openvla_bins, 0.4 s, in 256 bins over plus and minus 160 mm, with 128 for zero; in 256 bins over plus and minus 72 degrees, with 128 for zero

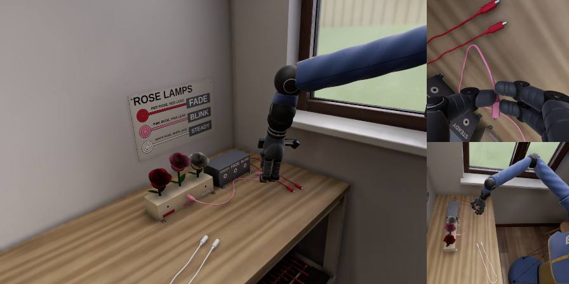R 185 120 1015, -10 82 57, 0 57 -82, 0, tips 0 -14 158, 15 5 159, -15 13 160. Base. Camera 583, -6 -93 -37

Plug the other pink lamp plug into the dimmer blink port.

131 121 195 114 183 155 0 128 128 128 128 127 128 128 128 128 128 128 128
